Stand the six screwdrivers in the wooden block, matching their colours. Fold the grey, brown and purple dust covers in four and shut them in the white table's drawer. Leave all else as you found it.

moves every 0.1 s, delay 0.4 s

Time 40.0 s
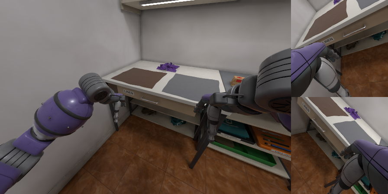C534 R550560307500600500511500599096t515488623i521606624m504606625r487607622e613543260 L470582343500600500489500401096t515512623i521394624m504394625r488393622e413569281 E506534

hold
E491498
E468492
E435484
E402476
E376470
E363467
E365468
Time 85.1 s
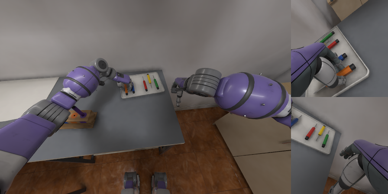C554 R542599328500600500500500600096t515488623i521606624m504606625r487607622e610554271 L470623358499600505402500480012t515467624i524440625m506440625r490460562e423572285 E500554

L500496500
L500485500e494493502
L500471500r500499498
L499459500500499500500
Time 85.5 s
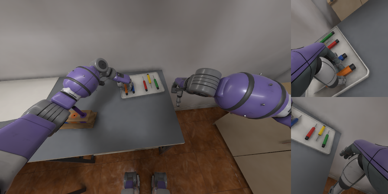C554 R542599328500600500500500600096t515488623i521606624m504606625r487607622e610554271 L470623358499600505402500480012t515468624i524440625m506440625r490460559e423572285 E500554

L498454498499498498500
L492455494498495495500
L486461490496492491500
L483468487495490489500
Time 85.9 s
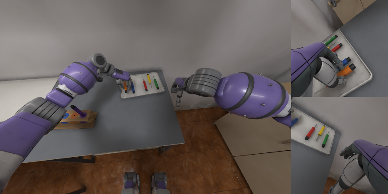C554 R542599328500600500500500600096t515488623i521606624m504606625r487607622e610554271 L470612358499600505402500479012t515467624i524440625m506440625r490458556e419568285 E500554

L482471486495489488500
L482474486495489489500
L482473486495489488500
L482474486496489488500
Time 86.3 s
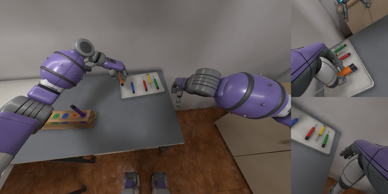C554 R542599328500600500500500600096t515488623i521606624m504606625r487607622e610554271 L465594353510600501406510468012t515467624i524440625m506440625r490458556e411565282 E500554

L482474486495489489500
L482474486495489489500e479493478
L482474486495489488500
L482474485495490488500
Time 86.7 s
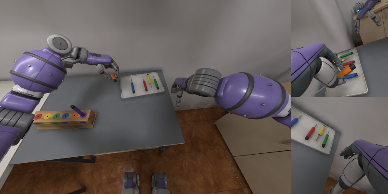C554 R542599328500600500500500600096t515488623i521606624m504606625r487607622e610554271 L458582347527596498415523452012t515467624i524440625m506440625r490458556e402565273 E500554

L483475485496490488500
L483478485496489488500
L483483486495489489500
L484489487495489489500
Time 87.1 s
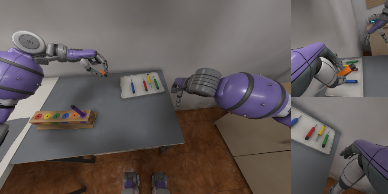C554 R542599329500600500500500600096t515488623i521606624m504606625r487607622e610554271 L450570341544590497430532437012t515468624i524440625m506441625r490458556e393562263 E500554

L486496488495489488500
L486500488495489488500
L485500487495489488500
L486500487496490489500
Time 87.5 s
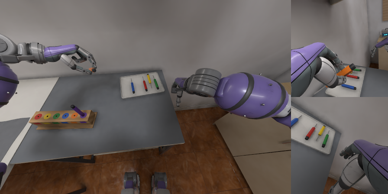C554 R542599329500600500500500600096t515488623i521606624m504606625r487607622e610554271 L444562335559581500448539424012t515468624i524440625m506441625r490458556e387560250 E500554

L486501487496489489500
L486501488495489488500
L486500488495489488500
L486500487495489488500
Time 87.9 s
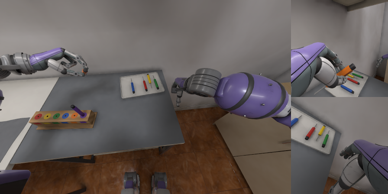C554 R542599329500600500500500600096t515488623i521606624m504606625r487607622e610554271 L438561329572569506469540414012t515468624i524440625m506441625r490458556e385562237 E500554

L487501487495489489500
L487501487495490489500
L487500487496490489500
L487500487496489489500
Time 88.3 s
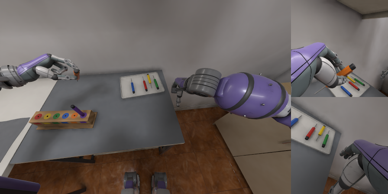C554 R542599328500600500500500600096t515488623i521606624m504606625r487607622e610554271 L432561324582556515491538408012t515468624i524440625m506441625r490458556e388567225 E500554

L486500487495489488500e511505474
L487500487495489488500e511503475
L487501487496489488500e512504475
L488500487496490489500e512503477
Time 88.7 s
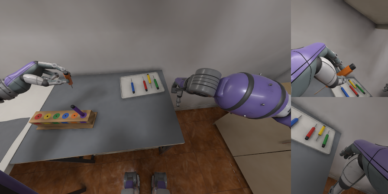C554 R542599328500600500500500600096t515488623i521606624m504606625r487607622e610554271 L426561319587543526513531406012t515468624i524440625m506441625r490458556e393572213 E500554

L488500487495490489500
L487500487495489489500
L488500487496489488500
L488500487496489488500
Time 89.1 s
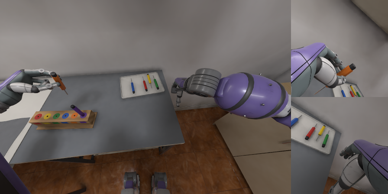C554 R542599328500600500500500600096t515488623i521606624m504606625r487607622e610554271 L420560313588529538533520408012t515468624i524440625m506441625r490458556e398573202 E500554

L488501487495489489500
L488503487495489489500
L489510489496490490500
L493528493498494493500
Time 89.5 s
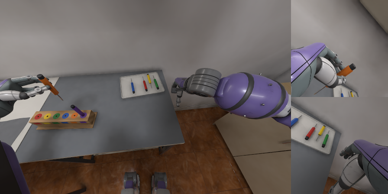C554 R542599329500600500500500600096t515488623i521606624m504606625r487607622e610554271 L415559308584517551551507414012t515468624i524440625m506441625r490458556e404573192 E500554

L497542497499497497500
L499543499
L500536500500500500500
L501526500
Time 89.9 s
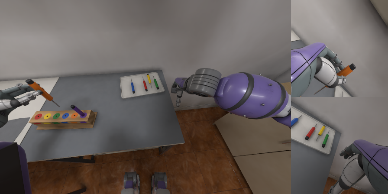C554 R542599329500600500500500600096t515488623i521606624m504606625r487607622e610554271 L410565304578509562562494422012t515468624i524440625m506441625r490458556e410573185 E500554

L500517500
L500508500
hold
hold
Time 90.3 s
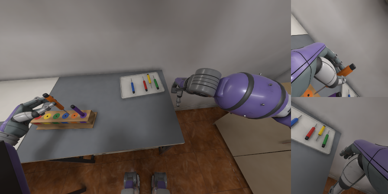C554 R542599328500600500500500600096t515488623i521606624m504606625r487607622e610554271 L410581304578508563563493423012t515468624i524440625m506441625r490458556e419582187 E500554

hold
L500500500
hold
L500502500501500501500
L500503500503500501500
L501504500504500501500
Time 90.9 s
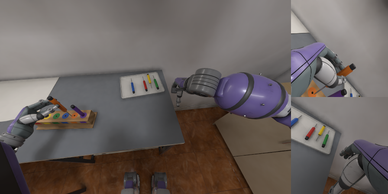C554 R542599328500600500500500600096t515488623i521606624m504606625r487607622e610554271 L410583304578508562563493423012t515468624i524440625m506441625r490458556e420583188 E500554

L501504501504500502500
L501504501504500502500t501482494m500507497r500499500
L501503500503500502500
L501503500502500501500
L500502500502500501500
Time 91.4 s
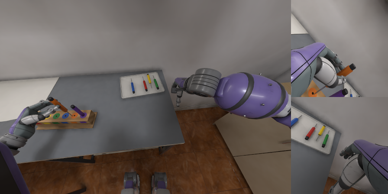C554 R542599328500600500500500600096t515488623i521606624m504606625r487607622e610554271 L410584304577507563563498422012t515468624i524440625m506441625r490458556e424586190 E500554

hold
L500500500500500500500
hold
hold
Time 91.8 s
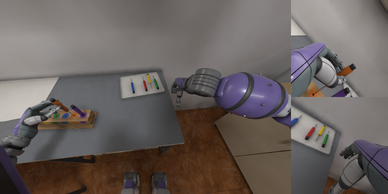C554 R542599329500600500500500600096t515488623i521606624m504606625r487607622e610554271 L410586304577506563563503422012t515467624i524440625m506440625r490457556e427588191 E500554

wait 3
L500500500499500499500
L500501500
L500503500
L500505500
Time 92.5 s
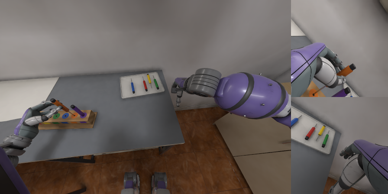C554 R542599328500600500500500600096t515488623i521606624m504606625r487607622e610554271 L410586304577506563563503423012t515467624i524440625m506440625r490457556e427588191 E500554

L500506500
L500506500
L500506500
L500506500
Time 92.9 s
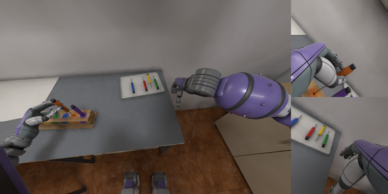C554 R542599328500600500500500600096t515488623i521606624m504606625r487607622e610554271 L410587304577506563563502422012t515467624i524440625m506440625r490457556e427588191 E500554

L500505500
L500505500
L500506500
L500506500
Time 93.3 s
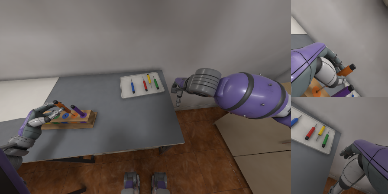C554 R542599328500600500500500600096t515488623i521606624m504606625r487607622e610554271 L410590304577506563563502422012t515467624i524440625m506440625r490457556e428589192 E500554

L500505500
L500505500
L500506500
L500506500
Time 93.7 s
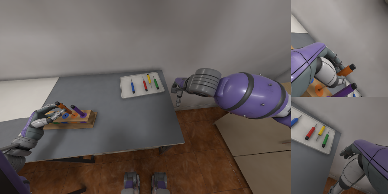C554 R542599328500600500500500600096t515488623i521606624m504606625r487607622e610554271 L410592304577506563563502422012t515467624i524440625m506440625r490457556e429590193 E500554

L500506500
L500506500
L500505500
L500505500
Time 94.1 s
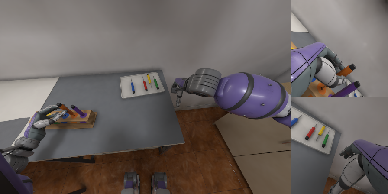C554 R542599328500600500500500600096t515488623i521606624m504606625r487607622e610554271 L410594304577506563563502423012t515467624i524440625m506440625r490457556e430591194 E500554

L500506500
L500505500
L500503500
hold
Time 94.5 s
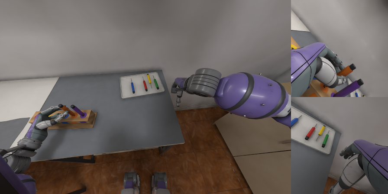C554 R542599328500600500500500600096t515488623i521606624m504606625r487607622e610554271 L410597304577506563563502422012t515467624i524440625m506440625r490457556e431592194 E500554

hold
Lt502484495m500507498
Lt501493498i499503499m500503499
Lt500501500i500499500m500500499
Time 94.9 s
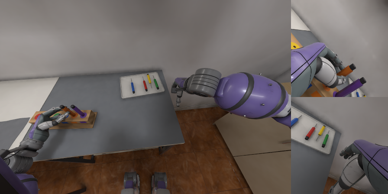C554 R542599328500600500500500600096t515488623i521606624m504606625r487607622e610554271 L410598304577506563563502422012t515467624i524440625m506440625r490457556e432592195 E500554

Lt500501500m500499500
Lt500501500i500498500m500498500
Lt500502500i500498500m500498500
Lt500504500i500496500m500496500
Lt500505500i500495500m500494500r500502504
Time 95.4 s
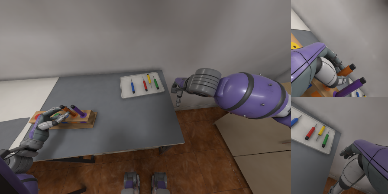C554 R542599328500600500500500600096t515488623i521606624m504606625r487607622e610554271 L410598304577506563563502422015t515469625i524439625m506439625r490457556e432592195 E500554

Lr500503506
Lr500502508
hold
Lr500500504
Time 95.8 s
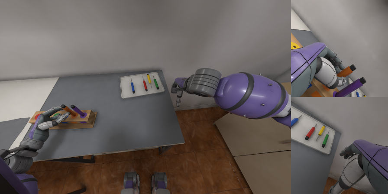C554 R542599328500600500500500600096t515488623i521606624m504606625r487607622e610554271 L410598304577506563563502422021t515472625i524436625m506436626r490457556e432592195 E500554

hold
hold
Lr500500501
L498498498
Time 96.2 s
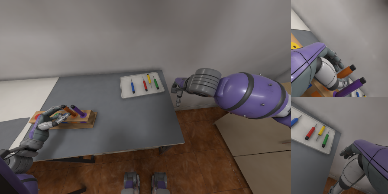C554 R542599328500600500500500600096t515488623i521606624m504606625r487607622e610554271 L410598304577506563563502422027t515475624i524433625m506432626r490460564e432592195 E500554

L492491493e493494494
L488481490e488490490
L490466492e485487487
L495455496e482484486
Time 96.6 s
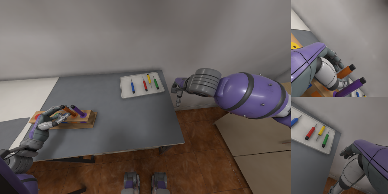C554 R542599328500600500500500600096t515488623i521606624m504606625r487607622e610554271 L410598304577506563563502422027t515475624i524433625m506432626r490460566e432592194 E500554

L499451499e480481487
L501450501501501501500
L505457505502503504500
L509467509503506507500
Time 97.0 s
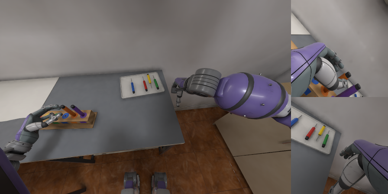C554 R542599328500600500500500600096t515488623i521606624m504606625r487607622e611554271 L406587300577506563563502423027t515475625i524433625m506432626r490460566e425586189 E500554

L513482512504510510500
L515494515504511512500
L515500516505511512500
L516500515505512513500
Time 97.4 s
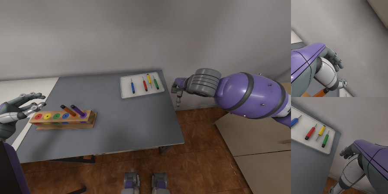C554 R542599329500600500500500600096t515488623i521606624m504606625r487607622e610554271 L408567302579508561560506420027t515475625i524433625m506432626r490460566e415579188 E500554

L516500515504512513500
L516500515504511513500
L517500516505512513500
L517500515504512513500
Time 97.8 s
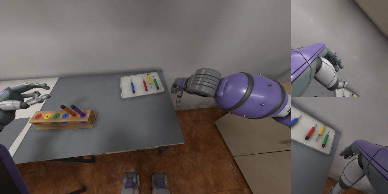C554 R542599329500600500500500600096t515488623i521606624m504606625r487607622e610554271 L415565307586520547544521412027t515475625i524433625m506432626r490460566e408581198 E500554

L517500515504511513500
L517499515504511513500
L518499516505512513500
L517499515505511513500e484488526
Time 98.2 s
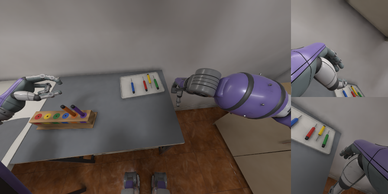C554 R542599329500600500500500600096t515488623i521606624m504606625r487607622e610554271 L422565314588534533522534408027t515475625i524433625m506432626r490460566e401580209 E500554

L517499515504511513500
L517499515504511513500
L518500515504512513500
L518500515504511512500
